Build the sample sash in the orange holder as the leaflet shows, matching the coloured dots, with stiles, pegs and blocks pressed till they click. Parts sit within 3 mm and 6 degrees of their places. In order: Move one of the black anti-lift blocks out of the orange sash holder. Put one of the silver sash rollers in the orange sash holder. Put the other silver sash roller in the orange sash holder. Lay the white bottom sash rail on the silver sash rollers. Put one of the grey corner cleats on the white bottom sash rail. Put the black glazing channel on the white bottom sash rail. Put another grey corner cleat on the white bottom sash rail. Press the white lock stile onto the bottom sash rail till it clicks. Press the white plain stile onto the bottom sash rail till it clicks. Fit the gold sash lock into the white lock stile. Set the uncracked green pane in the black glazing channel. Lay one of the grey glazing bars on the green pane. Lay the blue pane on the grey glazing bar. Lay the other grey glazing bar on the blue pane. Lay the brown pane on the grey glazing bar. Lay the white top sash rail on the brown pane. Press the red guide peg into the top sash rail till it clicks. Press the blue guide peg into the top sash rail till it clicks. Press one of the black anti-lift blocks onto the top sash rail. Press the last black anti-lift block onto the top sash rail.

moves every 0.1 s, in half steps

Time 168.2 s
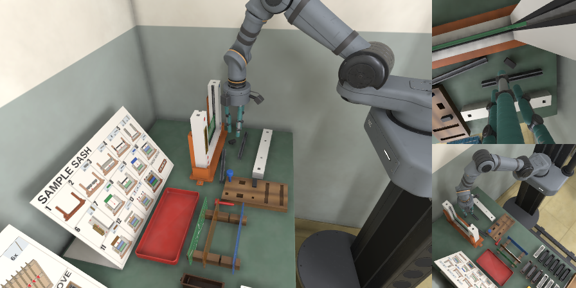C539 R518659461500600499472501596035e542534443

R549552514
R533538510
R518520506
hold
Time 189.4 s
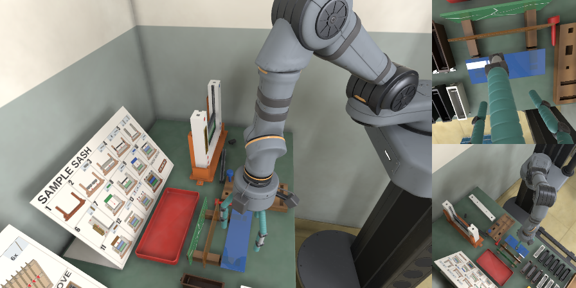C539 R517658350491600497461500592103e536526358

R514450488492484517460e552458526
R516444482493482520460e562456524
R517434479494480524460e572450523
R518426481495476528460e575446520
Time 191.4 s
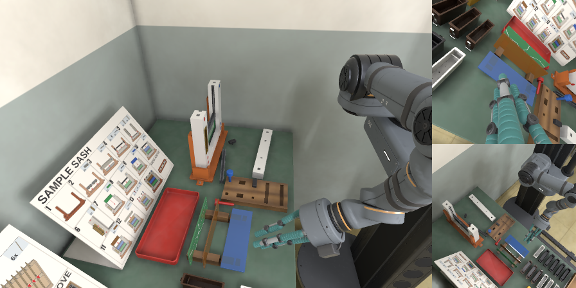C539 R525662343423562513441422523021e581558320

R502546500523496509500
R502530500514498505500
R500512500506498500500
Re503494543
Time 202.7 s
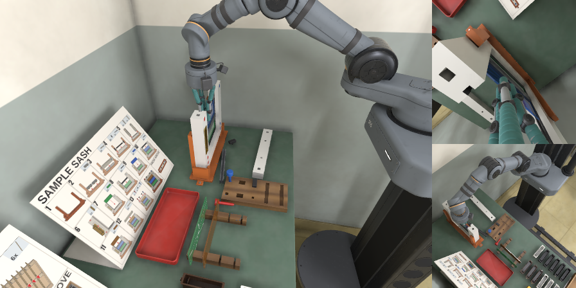C539 R487632447502600501402502521009e537534430

hold
R499508502
R499508504
R497508503
R496508501
R496508499
R497508497
hold
R501508498
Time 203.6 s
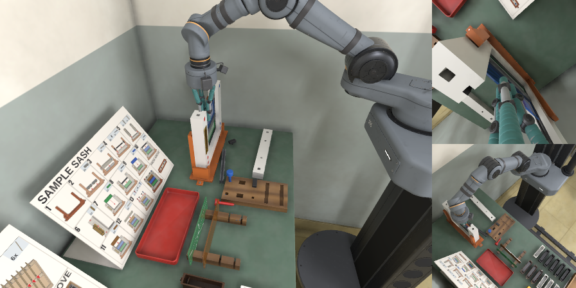C539 R487632446502600502402502521009e537534430

R502508500
R502508501
R500508502
R501508504
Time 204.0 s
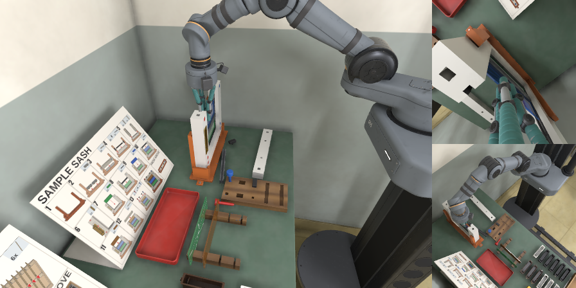C539 R487632447502600501402501521009e538533430

R499508502
R498508500
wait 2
R499508502
R497508505
R495508503
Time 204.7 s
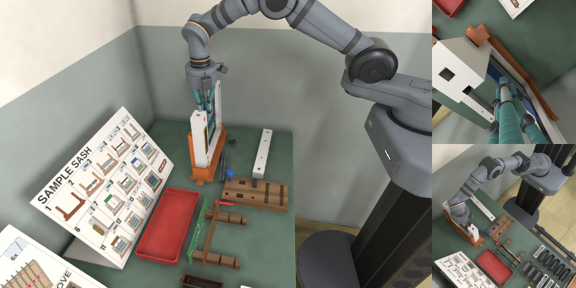C539 R487632447502600501402502521009e537534430

R494508500
R495508497
R497508495
R499508496
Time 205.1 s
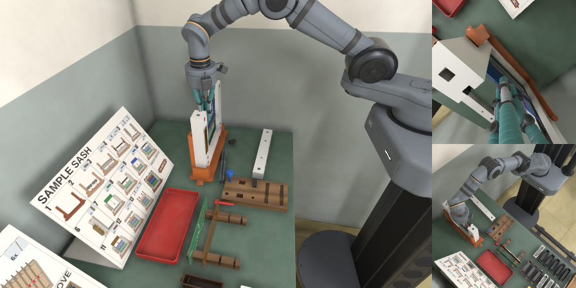C539 R487632447502600501402502521009e537534430

R501508498
R504508499
R504508501
R501508504
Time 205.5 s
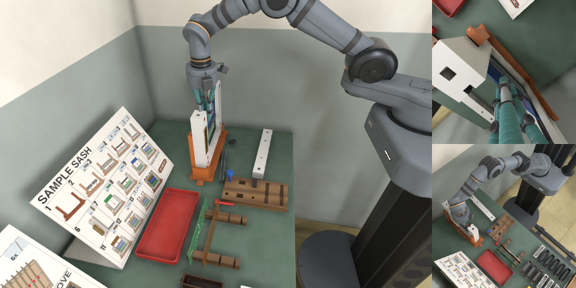C539 R487632446501600501402501521009e538533430

R499508504
R499508502
R498508500
hold
hold
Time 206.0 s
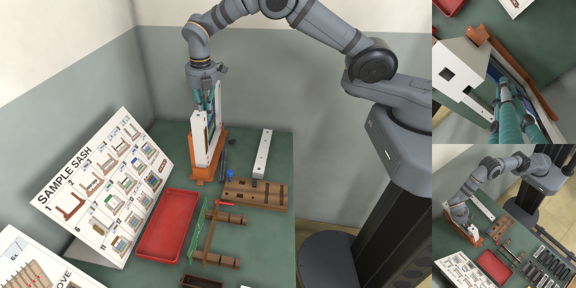C539 R487632447502600501402502521009e537534430

R500502500
R498496500
hold
R496498501500502500500
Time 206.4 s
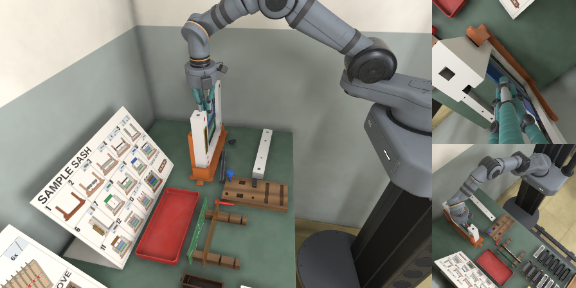C539 R487632447502600501402502521009e538534430

R496500499
R496504499
R498506499504500501500
R498508499
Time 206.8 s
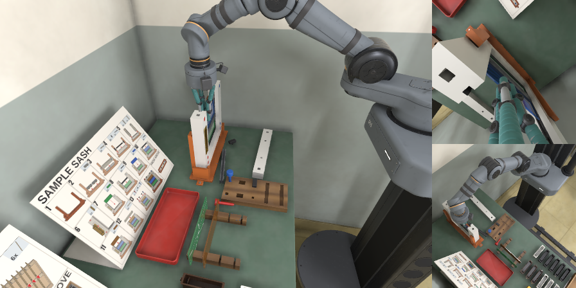C539 R487632446502600502402502521009e537534430

hold
hold
R498504499
R500502500
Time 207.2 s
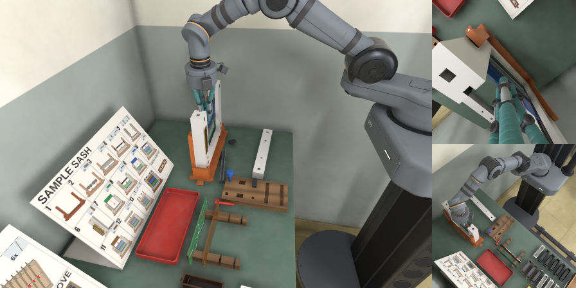C539 R487632446502600502402501521009e538533430

R500500500
R500502500501502498512
hold
R500502500502500500500
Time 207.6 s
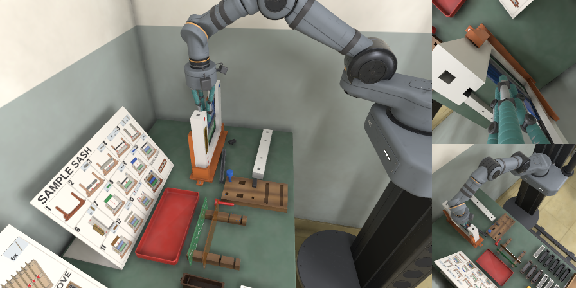C539 R487632446503600502403502522018e537534430

hold
R500498500
hold
hold
hold
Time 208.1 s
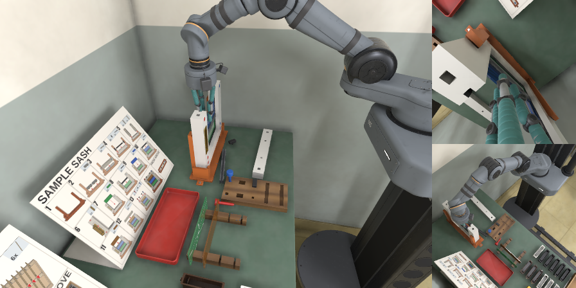C539 R487632446502600503402502522021e537533429

R500474500
R502446500
R514436497500504500500
R531446492500512500500
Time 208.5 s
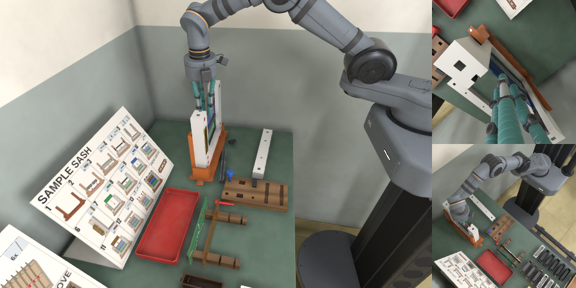C539 R488623446502600503403501523021e540529428

R558466485499522502500
R579490478499530502513
R576518473499534502500e555464496
R556544467498536500500
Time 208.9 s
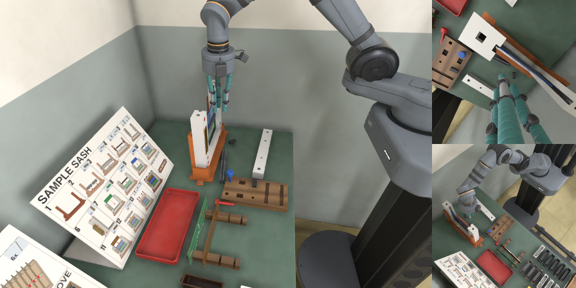C539 R502620442500600503409499542025e552518427

R532572465496536501500
R517588463496536501500
R517594461498536500500
R517592461499536502500
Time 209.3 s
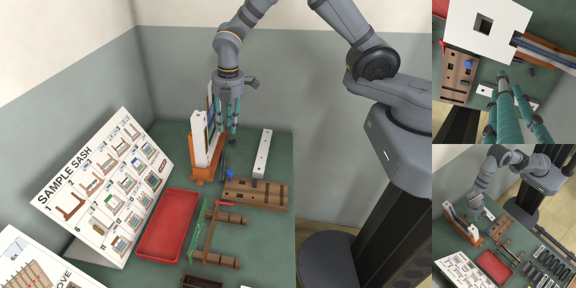C539 R508637434500600501424499565034e549521425

R514592459499536502500
R511592462497536503500
R500584469497534505500
R487570481499532504500
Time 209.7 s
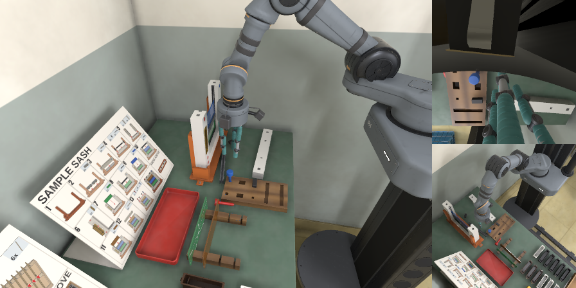C539 R510657426498600501444498583034e540531422

R475548492499526502500
R467528500499520502500
R478512503
hold
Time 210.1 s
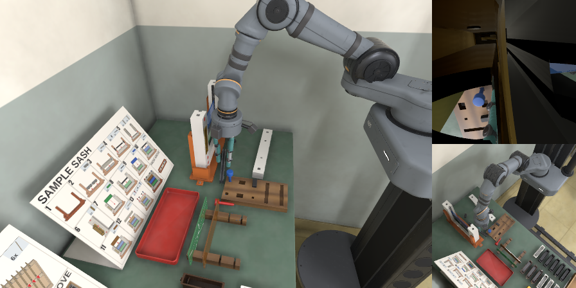C539 R505664425497600500457498590034e535538421

hold
hold
R498524500500502500500
R496546501
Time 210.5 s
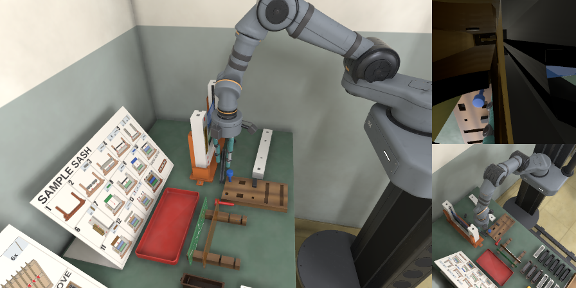C539 R505666425496600501457498590034e534539422

R496552501
R496544501
R498534500
R500524500
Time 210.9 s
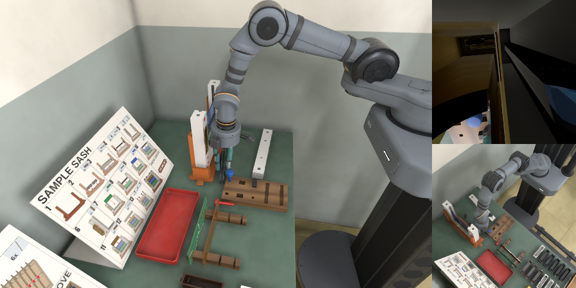C539 R504676425497600500457498590034e530548422

R498514500
R500508500
hold
hold
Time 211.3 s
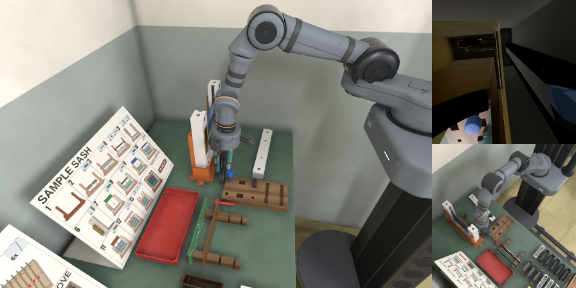C539 R504678425497600500457498590034e530549422

hold
R500500500500500500466
hold
hold
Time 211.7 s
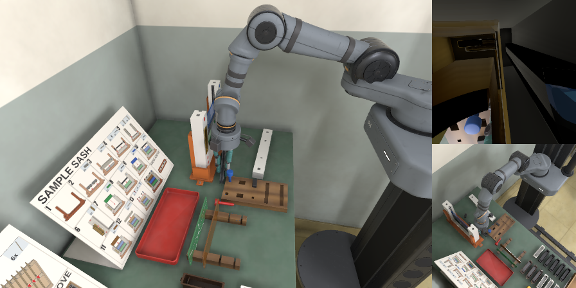C539 R504678425497600500457498590025e530549422

hold
hold
hold
hold
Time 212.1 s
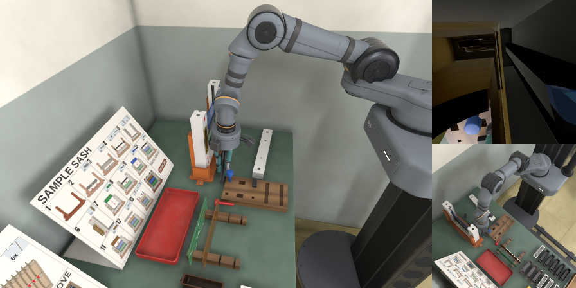C539 R504678425497600500457498590022e530549422

hold
hold
hold
R500474500
R500446500
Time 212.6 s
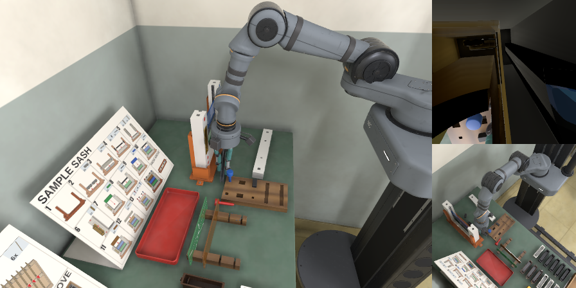C539 R504674425496600501457498590022e530548422

R500428502
R503426503
R506418509500502498500
R508408515500504498500
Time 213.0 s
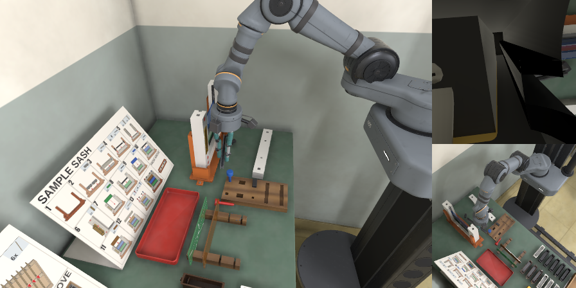C539 R505657427496600501458498591022e537534422

R511402518500504498500
R511398520499504496500
R511398520499506496500
R509398520
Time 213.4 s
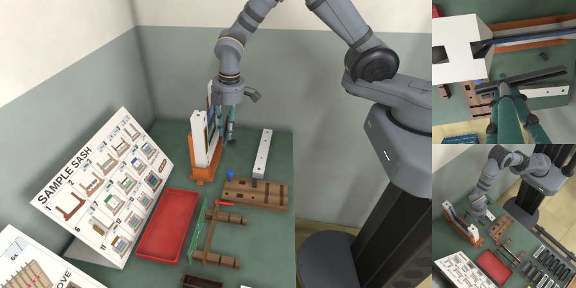C539 R507635431497600500462499592022e548520423

R509396520500504498500
R509396520501506496500
R507398521501506496500
R500404523501504496500
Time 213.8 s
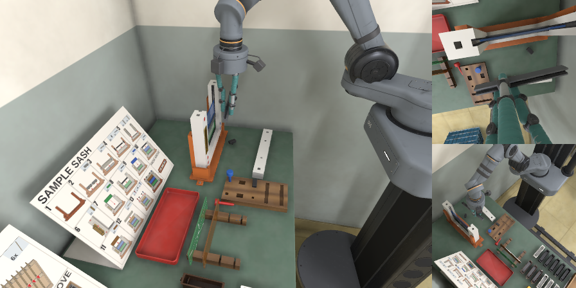C539 R508613435498600500465499594022e559511423

R471426532499506496500
R438454540499506496500
R418486541500506498500
R417510538502504500500
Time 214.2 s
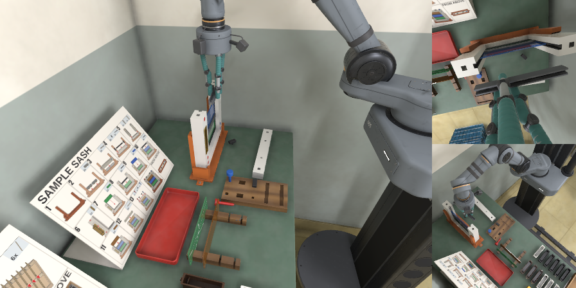C539 R496605443501600499469501595022e552516426

R440522525
R467526515502502501500
R485518506
hold
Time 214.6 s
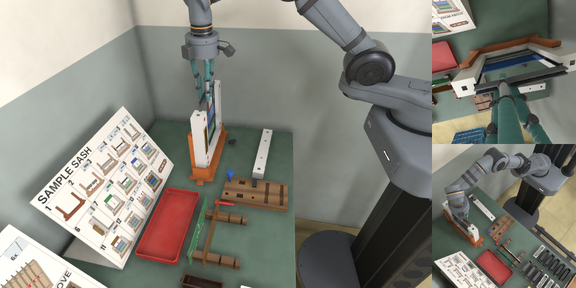C539 R489609446501600500470500595022e544524427

R498500500
hold
R500502502
R500510500
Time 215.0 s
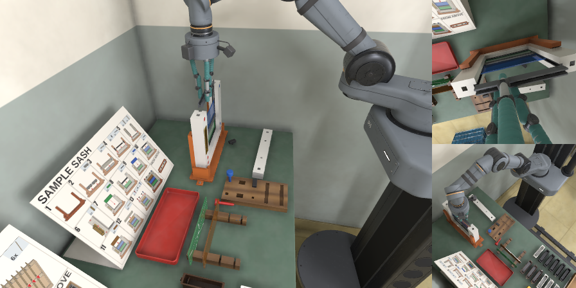C539 R489609446501600500470500595022e544524428

R500518500
R500522500
R498526500
R500534500
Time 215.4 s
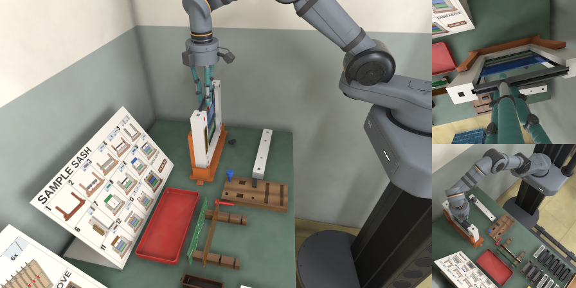C539 R489615446501600500470500595022e543525428

R500544500
R500548500
R500546500
R500528500
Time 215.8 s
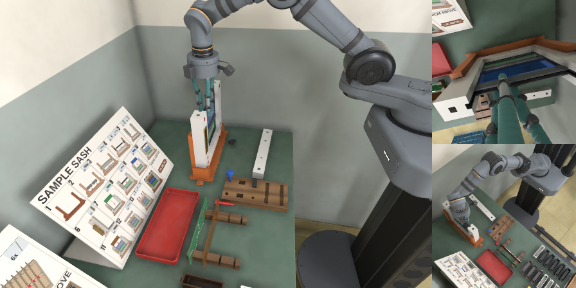C539 R489625446501600500470500595022e541528429

hold
hold
hold
R500506500
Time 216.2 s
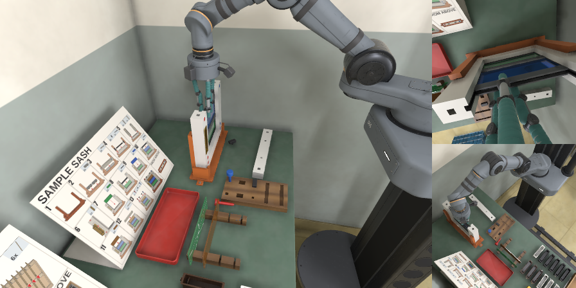C539 R489625446501600500470500595022e541528429

R500514502498498500500
R500516500
R500512500
R500512500
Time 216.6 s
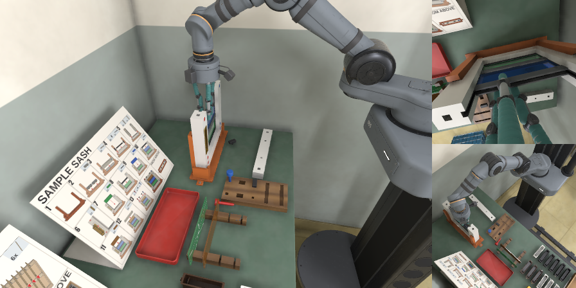C539 R489628446501600499469501595022e540529430

R500512500
hold
hold
hold
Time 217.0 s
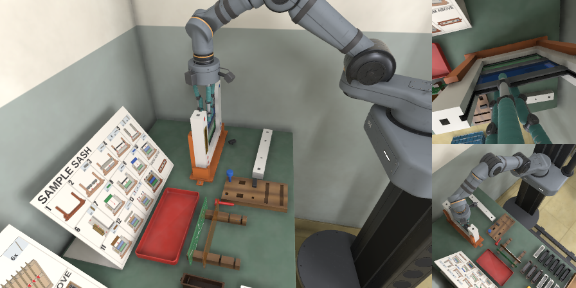C539 R489629446501600500469500595022e540530430

R500500500500500500513
hold
hold
hold
